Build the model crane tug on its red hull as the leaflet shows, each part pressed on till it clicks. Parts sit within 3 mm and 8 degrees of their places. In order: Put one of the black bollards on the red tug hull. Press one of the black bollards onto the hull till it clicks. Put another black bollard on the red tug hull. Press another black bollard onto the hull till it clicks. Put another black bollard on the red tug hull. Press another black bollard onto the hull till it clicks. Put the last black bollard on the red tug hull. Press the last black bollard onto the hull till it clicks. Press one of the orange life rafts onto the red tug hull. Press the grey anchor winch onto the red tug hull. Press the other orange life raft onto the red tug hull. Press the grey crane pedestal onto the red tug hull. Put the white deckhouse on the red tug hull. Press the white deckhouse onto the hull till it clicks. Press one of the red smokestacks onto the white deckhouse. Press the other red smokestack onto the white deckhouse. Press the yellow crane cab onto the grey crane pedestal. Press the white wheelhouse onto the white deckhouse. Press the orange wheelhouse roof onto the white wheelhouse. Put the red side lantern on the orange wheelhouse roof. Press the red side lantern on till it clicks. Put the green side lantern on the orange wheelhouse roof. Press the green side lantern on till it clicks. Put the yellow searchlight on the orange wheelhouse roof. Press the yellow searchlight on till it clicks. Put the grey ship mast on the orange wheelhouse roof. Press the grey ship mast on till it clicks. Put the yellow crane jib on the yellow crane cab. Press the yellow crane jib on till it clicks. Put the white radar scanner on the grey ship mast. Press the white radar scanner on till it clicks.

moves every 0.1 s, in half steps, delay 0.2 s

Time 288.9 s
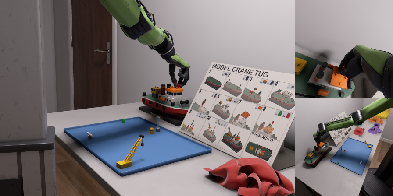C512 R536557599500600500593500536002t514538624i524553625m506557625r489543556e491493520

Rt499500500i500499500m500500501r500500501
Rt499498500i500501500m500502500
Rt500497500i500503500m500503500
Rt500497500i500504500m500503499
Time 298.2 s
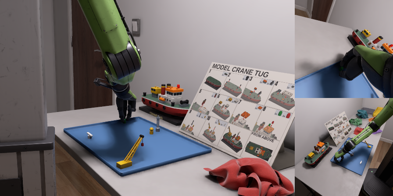C512 R480588570500600501537499593018t515531624i524564625m506564625r490540565e483519476

R502508496
R505520493497502500500i500499500
R504518492
hold
R502504499
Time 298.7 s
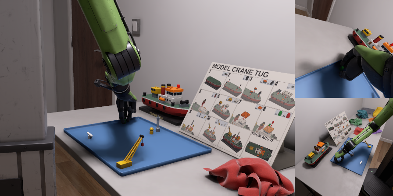C512 R480590569500600500537500593018t515531624i523564625m506563625r490540566e483520476

hold
R502502499
R502490499t500499500
R502474499t500499500
R500454500500502497500
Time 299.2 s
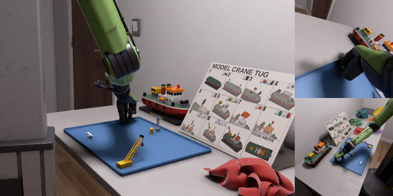C512 R480591569500600500537500593017t515531624i524563625m506563625r490540566e482520476

R499442498502502496500
R498444501
R498456501502502496500
R500476500
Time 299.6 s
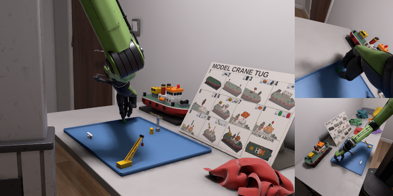C512 R481581568502600501538499592018t515530624i524563625m506563625r490540566e487518474

R500490500
R499498498500500500500
hold
Rt500501500i500498500m500499500
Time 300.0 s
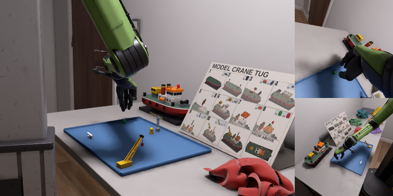C512 R481577569503600501539498592018t515530624i524563625m506563625r490540566e488517474

R498488501t501502500i500499500
R496476501502502499500t500501500
R496488501500500500500t500502500i500499500m500499500
R496514501498498501500t500500501
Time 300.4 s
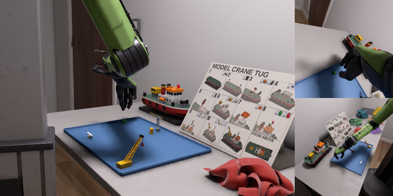C512 R480574569503600501539497592015t515532624i524562625m506562625r490540566e489517474

R496522501498496501500t500502500m500499500
Rt500499500
Rt500499500
Rt500499500
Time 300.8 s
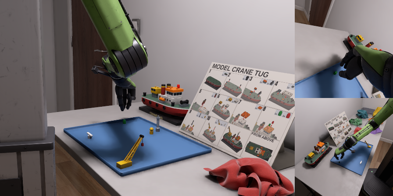C512 R480576569503600501538498593013t515533624i524561625m506561625r490540566e487518474

Rm500501500
hold
R500510500
R501534502500500503500
R501552504498500504500
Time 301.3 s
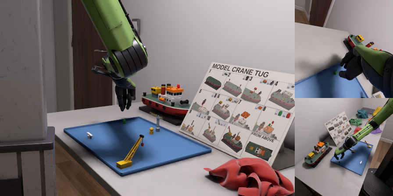C512 R480577569503600501538498593014t515532624i524561625m506562625r490540566e487518474

R500554503
R500546503500498503500i500501500
R500534500
R500522500498500501500
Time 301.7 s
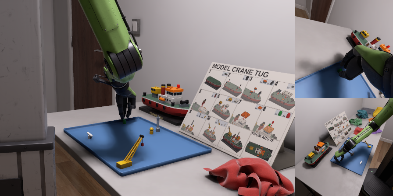C512 R480588569501600500537500593015t515532624i524561625m506562625r490540566e483519476

R500510500
R500502500500500500500
hold
hold
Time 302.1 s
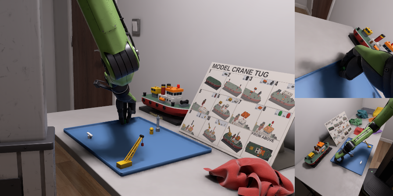C512 R480591569500600499537501593015t515532624i524562625m506562625r490540566e482520477

Rt500505500i500496500m500495500
hold
Ri500495500m500495500
Rt500504500i500495500m500495500
Rt500499500i500495500m500495500
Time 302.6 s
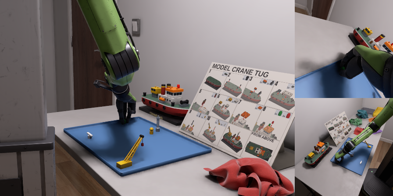C512 R480591569500600499537501593008t515536624i524559625m506558625r490540566e482520477

Rt500503499i500499499m500499499
Rt501508497i499499498m500499498r500501498
Rt501512496i499499499m500498498r500500497
R500490500t501510497i499497499
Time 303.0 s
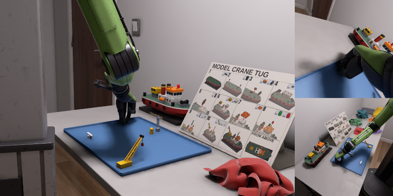C512 R480591569500600499537501593006t515535625i524556625m506556625r490540566e482520477

R501466502502502499500t501508498i499495499r500500497
R510442510500508497500m499495498r500500497
R524426524502518496500
R539422543502524496500r500500497
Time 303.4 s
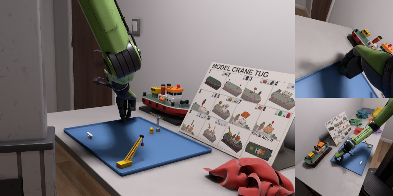C512 R480586570501600500538500592004t515538624i524557625m507557625r490540562e483519476

R552428555502530496500
R563438559500534497500
R572444555500538497500m500497498r500501498
R574450548500538497500
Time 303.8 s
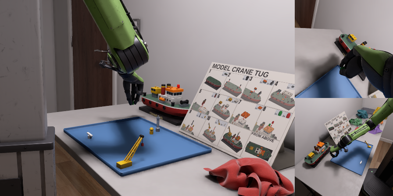C512 R489571579503600501555498584004t515537624i524557625m506556625r490540559e488516483

R577454538500538497500
R576458531500538500500m500497499r500501499
R574462525500538500500
R573464518500538500500
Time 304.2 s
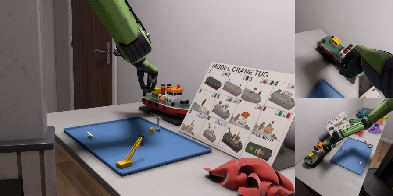C512 R504561588504600499575497566004t515537624i524557625m506556625r490541557e490510496

R572468509500538500500t500507497r500501499
R569472506500536500500
R562482501501530502500
R548492500501522502500
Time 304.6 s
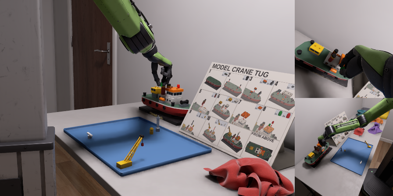C512 R519554592503600498591498542004t515537624i524557625m506556625r490542556e492504506

R527496499500512500500
R509498498500504500500
hold
hold
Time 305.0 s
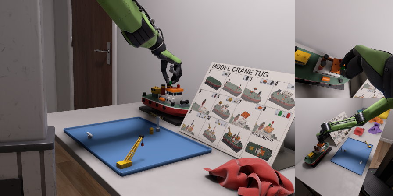C512 R527553593501600498596499530004t515537623i524557625m506556625r490543556e493499512

hold
R498510501501500502500
R498522504t502511496i499493497m500495497
R498524504t502513496m500494497
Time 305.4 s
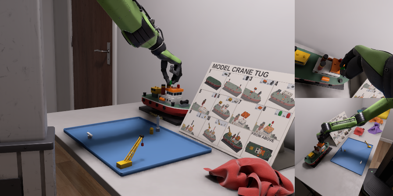C512 R528553592502600499596499530004t515537623i524557625m506556625r490543556e493499511

R500516503501500502500i498493497
hold
hold
hold
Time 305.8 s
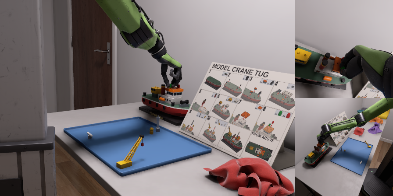C512 R528557593500600500596500530003t515538623i524556625m506556624r490543556e492500512

hold
Rt501510497i499494498m500495498
Rt500503499i500498499m500498499
Rt500499500i500501500m500501500
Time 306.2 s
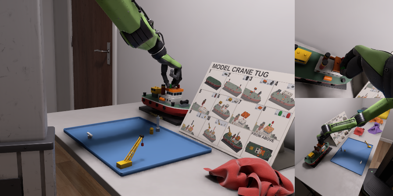C512 R527557593500600500596500530003t515538624i523557625m506556625r490543556e492500512

Rt500498500i500502500m500502500
Rt500497500i500503500m500503500
hold
Rm500502500
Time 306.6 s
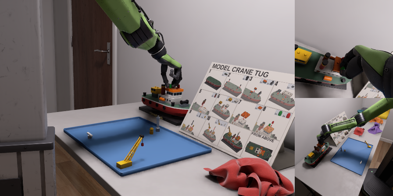C512 R527557593500600500596500530007t514536624i524559625m506558625r490543556e492500512

Rm500501500
R499498498
R499484498500504500500m500501500r500499504
R503470497499510498500t500499500r500499505
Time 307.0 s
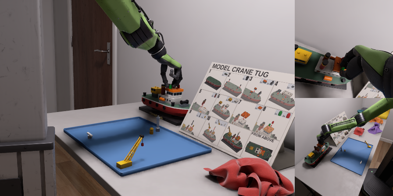C512 R527557593500600500596500530011t514534624i524560625m506560625r490543556e492500512

R520474502500510500500i500501500m500501500r500498506
R532490505500508500500t501498500r500499505
R527502504r500499504
R511506501500500500500r500499503
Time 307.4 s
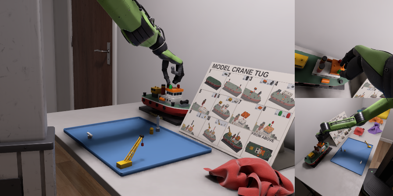C512 R530553593500600500597500524012t514533624i524561625m506561625r490541561e493498513

R500506497
R499508496r500500502
R497508497
R499512496t499500501
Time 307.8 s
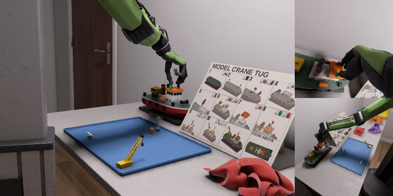C512 R532554593500600499597500524014t515532624i524561625m506561625r490540565e493497515

R499516496t499499501
R501518494498500501500
R501522492
R501524492t499497501
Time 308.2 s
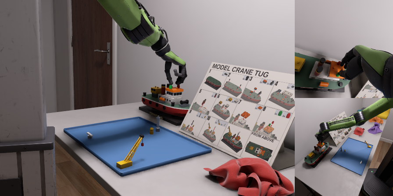C512 R532554593500600500597500524012t515534624i524561625m506561625r490540566e493497515

Rt499496501
R502524490t500495502
Rt500494502
Rt500493502
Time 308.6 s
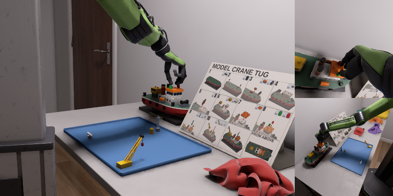C512 R531554594499600501597501524011t515535623i524561625m506561625r490540566e492497515

R504522489
R505506493t500492502
R503490495496504498500
R496482483497512497500t500492502
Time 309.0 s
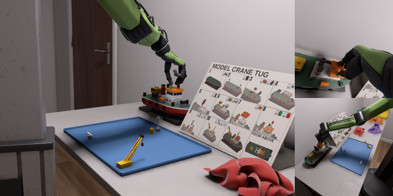C512 R531554594499600501597501524011t515535624i524561625m506561625r490540566e492497515

R486480463497520497500t501498500
R472492440500528497500t501503499
R465510425500536497500t500504499
R457526414500538497500
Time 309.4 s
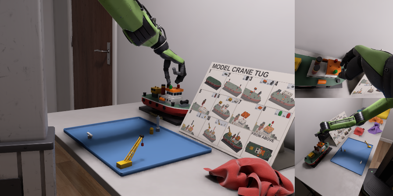C512 R530552589500600499599500514018t515528625i524561625m506561625r490540566e494498512

R453534410500538497500
R449538405502536496500t500501500
R449538402500534497500
R449540402500532497500
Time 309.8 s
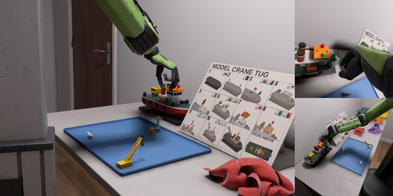C512 R521557571503600500599497487015t515531625i524561625m506561625r490540566e496504501

R452544405499530498500
R456550407499528498500
R461554413497528500500
R471556436498524501500
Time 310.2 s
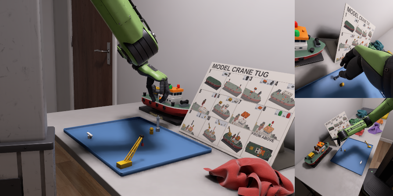C512 R512565550506600500594495465014t515532625i524561625m506561625r490540566e495511488

R481552464500518503500
R492534486
R496514498
hold
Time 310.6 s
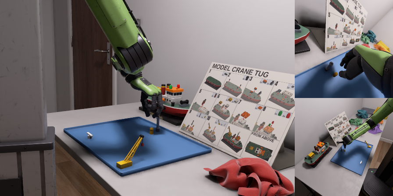C512 R506576539505600499587495451014t515532625i524561625m506561625r490540566e491515480

hold
hold
hold
hold
R500500500
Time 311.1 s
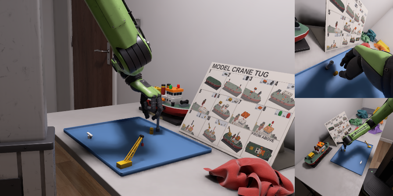C512 R506577539505600498587495451014t515532625i524561625m506561625r490540566e490515480

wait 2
R503522500501500502500t500497500i500504501m500504501
R504542502501498504500
R503550503502498506500i500503500m500503500
R501542502501500504500
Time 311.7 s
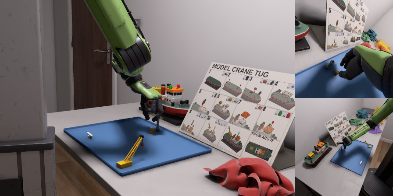C512 R507580539504600499587496451018t515531625i524563626m506563625r490540566e490515480

R500532500501500504500
R500522500
hold
hold
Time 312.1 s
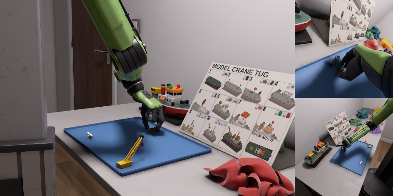C512 R507588539500600499588500452021t515529625i524565625m506565625r490540566e487517481

hold
Rt500506500i500496500m500495500
hold
Rt500506500i500495500m500495500
Rt500505500i500495500m500495500
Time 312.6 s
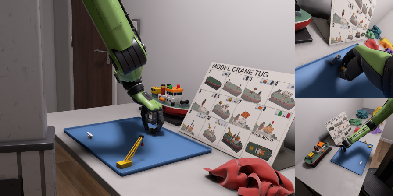C512 R507588539500600499588500452019t515530625i524564625m506564625r490540566e487517481

Rt500503500i500495500m500495500
Rt500500499i500495500m500500499
Rt500500499m500501499
Rt500508498i499499499m500497499r500500499
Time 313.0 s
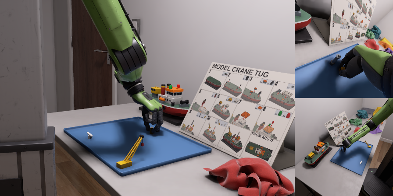C512 R507588539500600499588500452009t515534625i524558626m506559626r490540566e487517481

Rt501513497i499498499m500494499r500500497
Rt501510498i499499499m500495499
R500488500i499497499r500500497
R497464500499500496500i499496498m499494497r500500497
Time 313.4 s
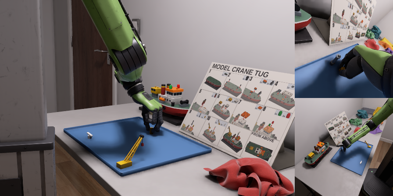C512 R507588539500600499588500452008t515536625i524558625m507559626r490540565e487517481

R501436507499496493500
R507414518498488491500r500500497
R516414536498482494500t501510497r500500497
R526426558497478497500t501511497i500496499m500494498
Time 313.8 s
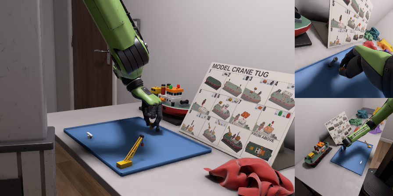C512 R507581539502600499588498453007t515536625i523557625m506558625r490540561e489516480

R535440579499476498500t501510497m500495498r500501497
R542450587500476500500t501509497i500497499
R545456587500476503500r500501499
R547458588500474503500i499496499r500502499
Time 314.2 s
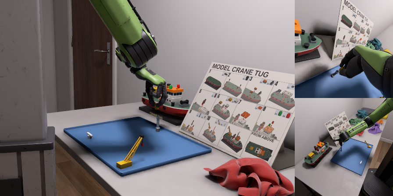C512 R512566551505600499594495467007t515536625i524557625m506558625r490541558e494511486

R550458588500472503500t500510497m500494498
R550462588498468504500t500511497i499495499
R552466587498466504500m500493497
R550472581500464503500
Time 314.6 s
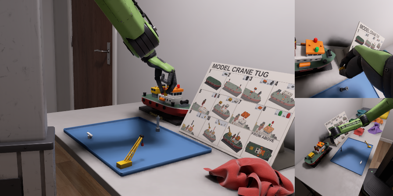C512 R522557569504600499599496485006t515536624i524557625m506558625r490543556e496505499

R542480571501466502500
R532490559501468502500
R521498539502476499500
R509502518502488499500
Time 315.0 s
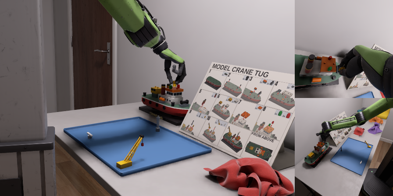C512 R532551588501600498599499512006t515536625i524557625m506558625r490543556e495497513

hold
hold
R499500498502500499500
hold
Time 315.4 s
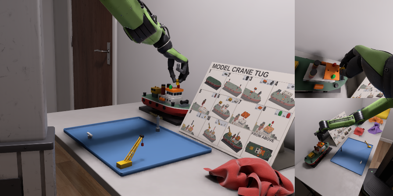C512 R534551591501600498598499520006t515536625i524557625m506558625r490543556e495496514

hold
R500512503501498502500t502517494i498493497m499491495
R499522506t502520492i498492496m499489494
R498524504501498504500t502521492i498491497
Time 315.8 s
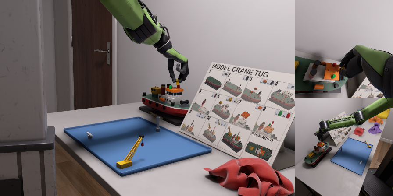C512 R534551591502600499598499520006t515536625i524557625m506558625r490543556e495496513

R500516503t501515495i499494498m500491496
hold
R500502500t501514495
hold
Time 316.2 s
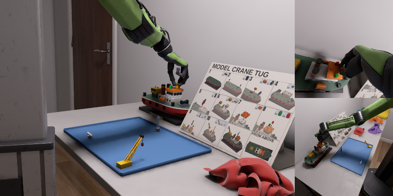C512 R534555592500600499598500521005t515537624i524557625m506558625r490543556e493496515

R500500500
Rt501511496i499496498m500493497
Rt500504499i500499499m500498499
Rt500499500i500501500m500501500
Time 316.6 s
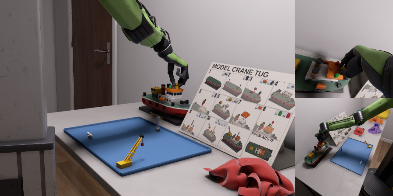C512 R534555592500600499598500521006t515536625i524556625m506558625r490543556e493496515

Rt500498500i500502500m500502500
Rt500497500i500503500m500503500
Rt500497500i500504500m500504500
hold
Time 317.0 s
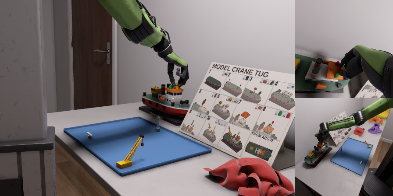C512 R534555592500600499598500521009t515534625i524558625m507559625r490543556e493496515

Rm500501500r500498504
R499496498
R499482498500506500500m500499500
R503468497500510500500r500499503
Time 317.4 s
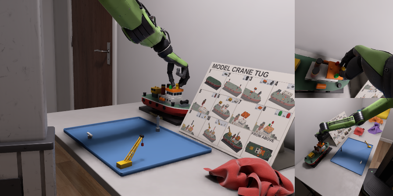C512 R534555592500600499598500521015t515532625i524562625m507563625r490543557e493496515

R520474499500510500500i499500500r500499504
R533490499500508500500r500499504
R526502500r500500504
R510506500500500500500
